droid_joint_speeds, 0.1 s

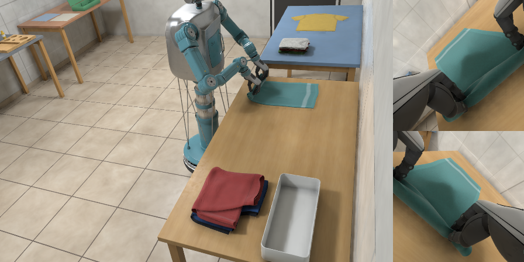R joints 36 28 -67 112 14 -88 69, 389 -84 848, -16 0 -99, 99 0 -16, 4, tips 17 31 125, 22 49 125, 6 50 125. L joints 30 28 -60 114 11 -88 63, 390 101 846, -15 -1 -99, -99 -1 15, 4, tips 13 -29 125, 21 -47 125, 6 -50 125. Torso joints 372. Base. Camera 933 -1927 1971, -39 71 -58, 91 39 -13

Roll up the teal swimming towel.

[0.15, -0.13, 0.23, -0.21, 0.71, -0.31, -0.23, 1.00, 0.000, 0.000, 0.000, 0.000, 0.000, 0.000, 0.000, 0.000, 0.000, 0.17, -0.15, 0.19, -0.18, 0.61, -0.40, -0.20, 1.00, 0.003, -0.011, -0.005, 0.000, 0.000, 0.000, 0.000, 0.000, 0.000, 0.000, 0.000, 0.000, 0.00]
